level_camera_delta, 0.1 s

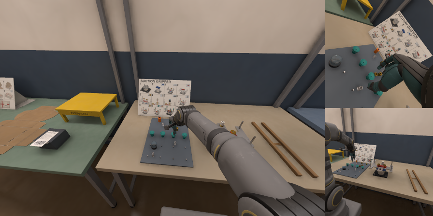R 56 441 428, 1 100 0, -24 0 97, 30, tips 13 10 104, 13 68 105, 6 37 63. Base. Camera 562, 0 57 82, 100 0 0

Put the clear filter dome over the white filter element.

R434527484500493501499t500500500i500500500m500500500 B500500500
